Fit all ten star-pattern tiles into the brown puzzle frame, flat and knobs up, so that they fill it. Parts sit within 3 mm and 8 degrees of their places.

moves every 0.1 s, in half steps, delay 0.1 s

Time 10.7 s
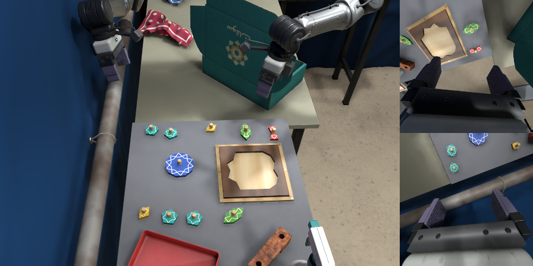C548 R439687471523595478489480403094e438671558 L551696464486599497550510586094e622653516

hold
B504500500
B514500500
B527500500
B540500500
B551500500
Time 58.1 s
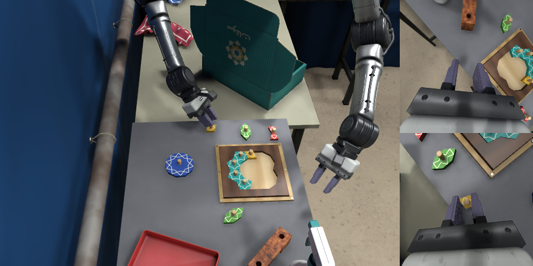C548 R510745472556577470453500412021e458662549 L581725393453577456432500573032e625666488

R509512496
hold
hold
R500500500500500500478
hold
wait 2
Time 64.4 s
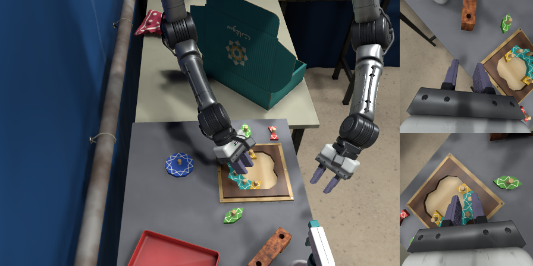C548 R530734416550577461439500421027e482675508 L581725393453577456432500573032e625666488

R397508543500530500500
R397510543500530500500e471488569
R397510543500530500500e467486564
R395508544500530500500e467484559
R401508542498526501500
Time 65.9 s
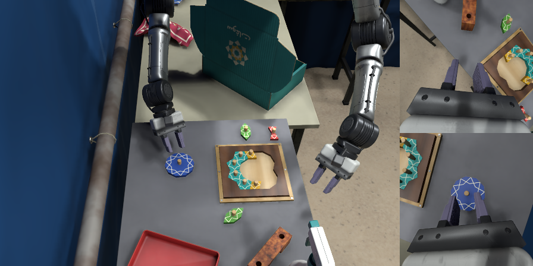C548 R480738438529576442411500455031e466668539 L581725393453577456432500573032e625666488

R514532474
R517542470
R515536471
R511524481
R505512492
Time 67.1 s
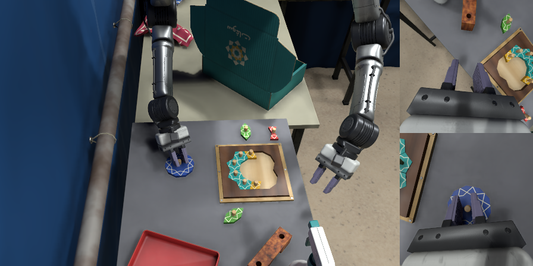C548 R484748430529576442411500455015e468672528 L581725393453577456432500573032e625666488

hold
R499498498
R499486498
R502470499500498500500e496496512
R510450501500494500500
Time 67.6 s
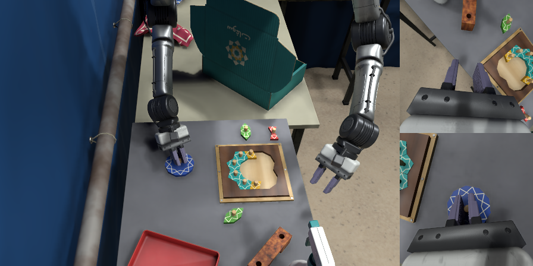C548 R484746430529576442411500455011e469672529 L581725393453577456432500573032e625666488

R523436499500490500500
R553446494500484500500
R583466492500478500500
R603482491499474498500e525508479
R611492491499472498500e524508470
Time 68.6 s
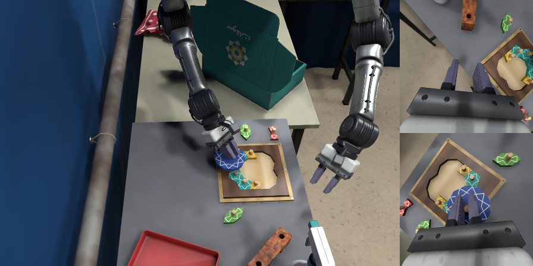C548 R527733426549576458436499423011e480673521 L581725393453577456432500573032e625666488

R593506493502478499500
R563524495502486499500
R535540499500492500500
R513542501
R504532500
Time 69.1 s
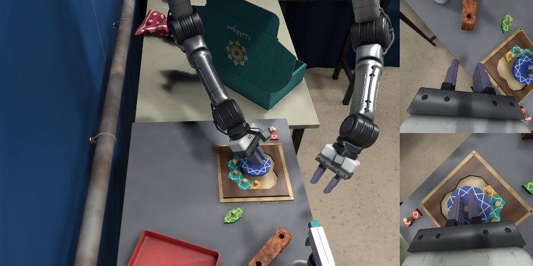C548 R545739425555576466448500415011e488674511 L581725393453577456432500573032e625666488

R499518498
hold
hold
hold
R501502502
R501506502
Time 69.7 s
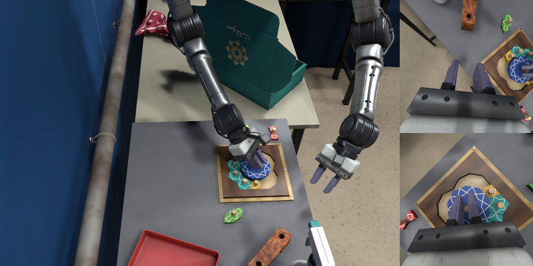C548 R545742425555576466448500415011e488674508 L581725393453577456432500573032e625666488

R501510502
R500512500e492502491
R497512499
R494510499
R496510500
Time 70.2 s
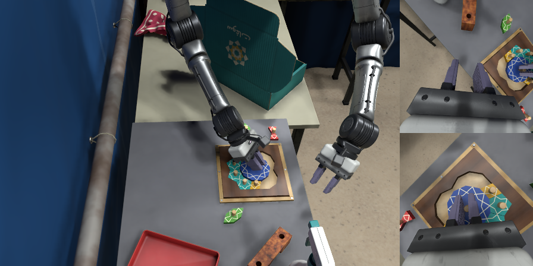C548 R545745425555576466448500415011e487674507 L581725393453577456432500573032e625666488

R498508501
hold
hold
hold
R500500500500500500510
R500500500500500500507
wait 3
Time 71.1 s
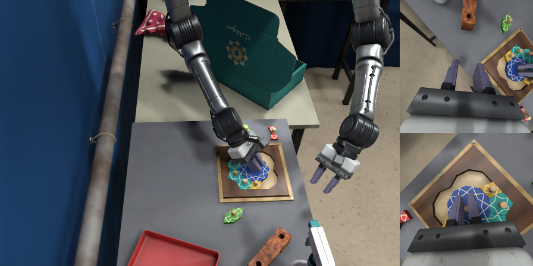C548 R545746425555576466448500415011e487674506 L581725393453577456432500573032e625666488

hold
R500494500
R500482500
R499464498
R497444495
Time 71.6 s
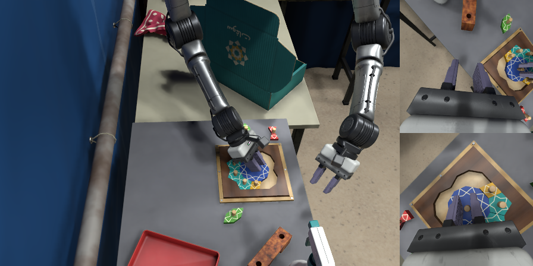C548 R545744425555576466448500415018e487674507 L581725393453577456432500573032e625666488

R488444482499498498514
R473466462
R457490440499498498500
R446504423499496498500e456506428
R439510413498494497500e450504415
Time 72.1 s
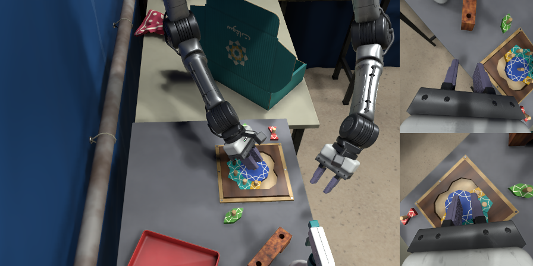C548 R539735418556576466449500414025e484674505 L581725393453577456432500573032e625666488

R435512411498496497500e455498412
R439512416498496497500
R443510423499496498500
R452508436
R467506457
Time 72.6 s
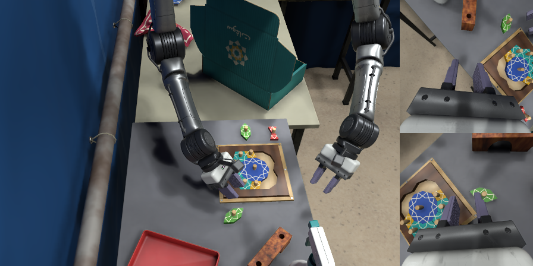C548 R525737398559574467452500412032e473673483 L581725393453577456432500573032e625666488

R484504479
R495502492500500500500
hold
hold
hold
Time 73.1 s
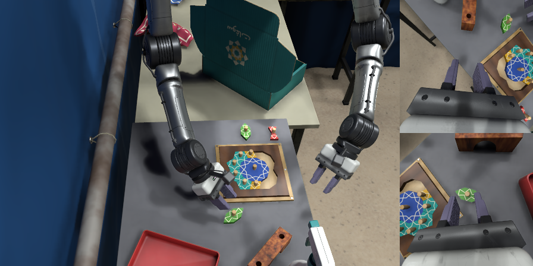C548 R519738389560574468453500412032e472672477 L581725393453577456432500573032e625666488

R508508497500500500490
R515518493
R526532485
R531540482
R530534483
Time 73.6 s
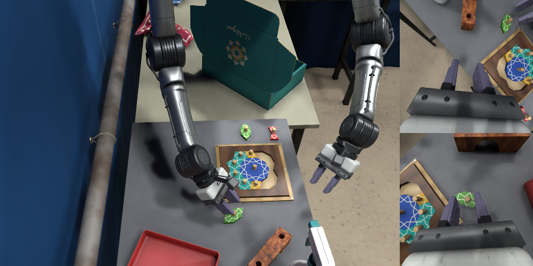C548 R523743387560573468453500412027e475671473 L581725393453577456432500573032e625666488

R518524488
R507512496
R502504499
hold
R500500500500500500478
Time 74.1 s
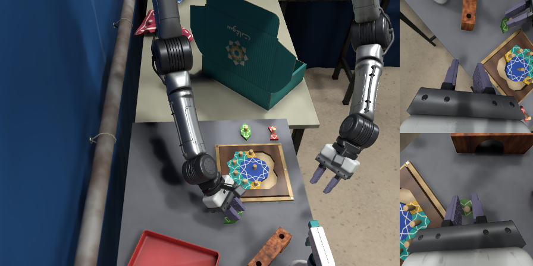C548 R526748385560574468453500412022e480667465 L581725393453577456432500573032e625666488

hold
hold
hold
hold
hold
hold
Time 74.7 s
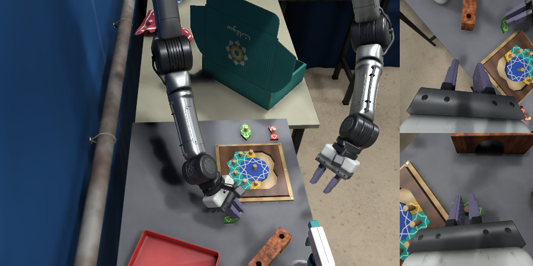C548 R526748385560574468453500412012e480667465 L581725393453577456432500573032e625666488

R502500499
hold
hold
hold
R500490500
R500474500
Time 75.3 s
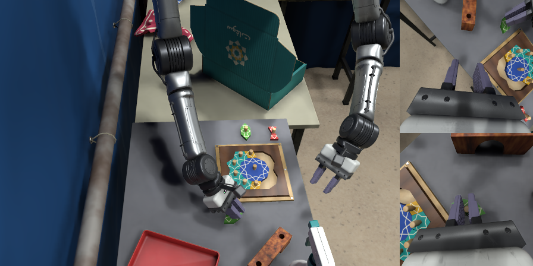C548 R526747385560574468453500412011e480667465 L581725393453577456432500573032e625666488

R502454503
R510440512
R527444528
R544458543
R561478558e518514557
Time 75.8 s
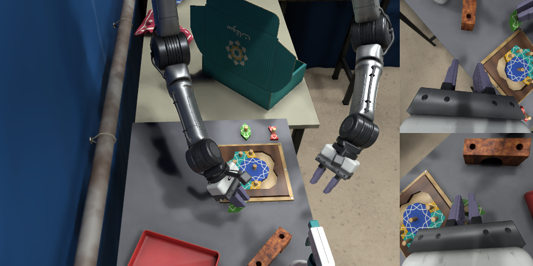C548 R530735389559574468453500412011e478671475 L581725393453577456432500573032e625666488

R570490569
R575496573
R573498569
R566506562
R555514552
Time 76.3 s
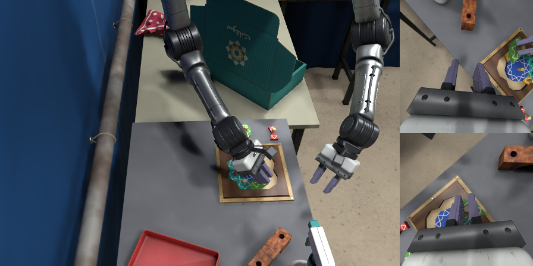C548 R548733407560574468453500412011e486673490 L581725393453577456432500573032e625666488

R534528535
R518540517e497498488
R506538506e484500475
R500528500e483500478
R498516501
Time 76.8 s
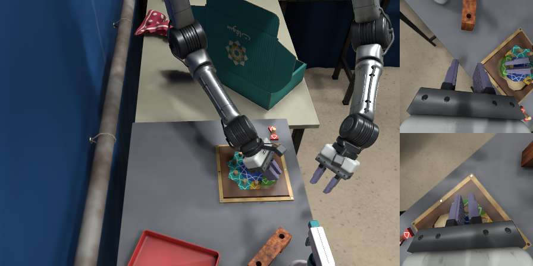C548 R555741413560574468453500412011e489673492 L581725393453577456432500573032e625666488

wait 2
R499500498
R499502498
R499504498499500498500
R500506500
R500510500
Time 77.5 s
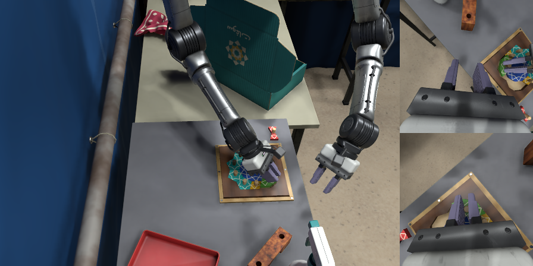C548 R555743413560573468453500412011e488673490 L581725393453577456432500573032e625666488

R500510500
R500510500
R499510498
R501510497
R501508497
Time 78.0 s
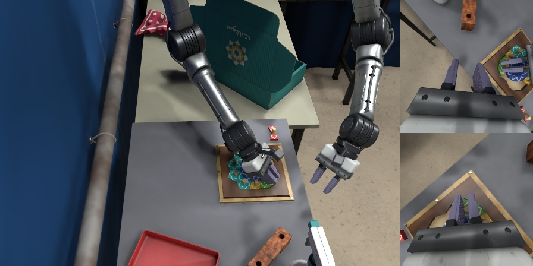C548 R555745413560573468453500412011e488673489 L581725393453577456432500573032e625666488

hold
hold
R500500500500500500510
R500500500500500500507
hold
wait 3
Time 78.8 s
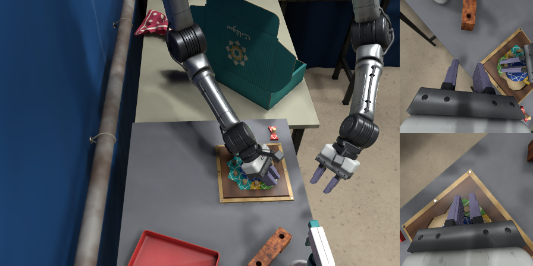C548 R555746412560573468453500412018e489673488 L581725393453577456432500573032e625666488

R500498500
R500490500
R500476500
R499454503
R497442509500500500513
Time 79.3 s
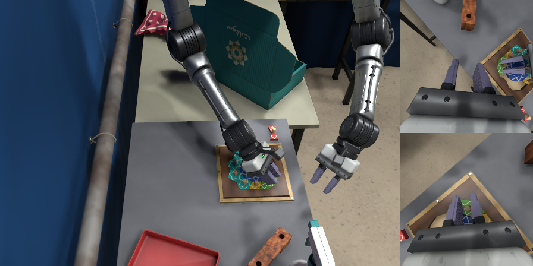C548 R555743412560573468453500412018e488673489 L581725393453577456432500573032e625666488

R490452528501502502500
R483472547
R476492573501502502500e473506577
R469504589501504502500e468502587
R467510597501504502500
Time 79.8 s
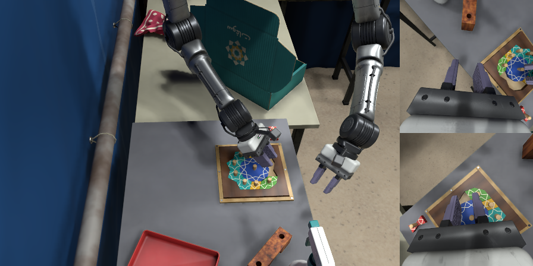C548 R550734425559574467451500413030e485674504 L581725393453577456432500573032e625666488

R468510599500504500500
R467510597500504500500
R464510599501504502500e470480591
R466508598501504502500e470476586
R467508597501504502500e471472581
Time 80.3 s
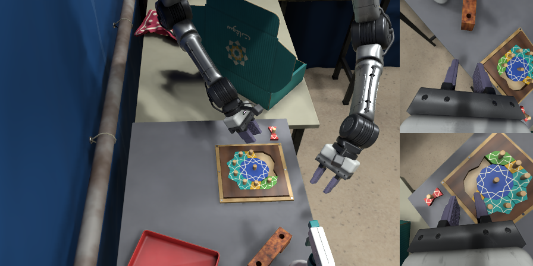C548 R542736451556575466448500415031e478671529 L581725393453577456432500573032e625666488

R470508591501504502500e473472572
R473508577501504502500
R481506555
R489502535
R494502516
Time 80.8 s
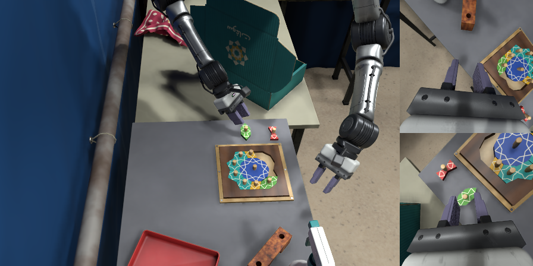C548 R535738471555576464446500416031e472664547 L581725393453577456432500573032e625666488

hold
hold
hold
R508508497500500500490
R516520492
R525534484
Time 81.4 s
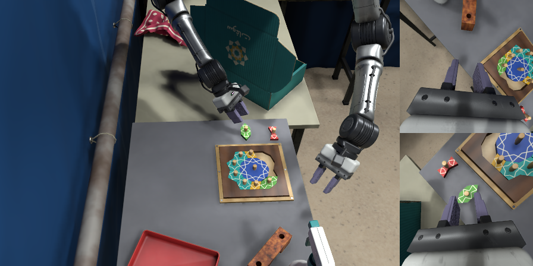C548 R535739472555576465446500416031e471664548 L581725393453577456432500573032e625666488

R529540479
R527534483
R520524490
R509512496
hold
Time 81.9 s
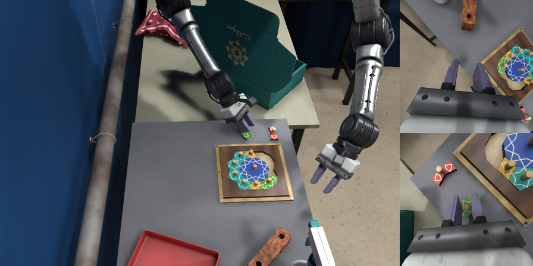C548 R541747468555576464446500416021e477667540 L581725393453577456432500573032e625666488

hold
R499500498500500500478
hold
R500502500
hold
hold
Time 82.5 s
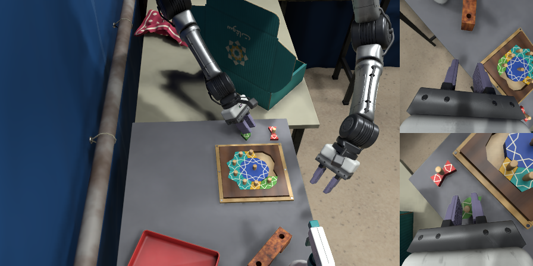C548 R542748467555576465446500416018e477668540 L581725393453577456432500573032e625666488

hold
hold
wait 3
R500488500
R500472500500498500500
R503454498500488500500e481498507
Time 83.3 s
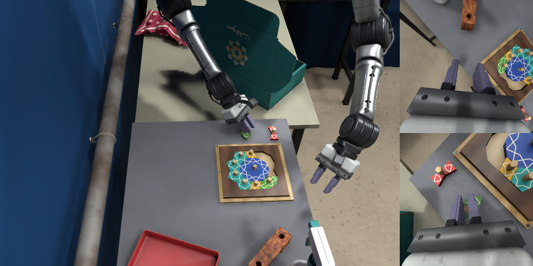C548 R542747467555576464446500416011e477667540 L581725393453577456432500573032e625666488

R505444492500478500500e464506492
R509450480500468500500
R516462473500464500500
R519476464500462500500
R519488464500462500500
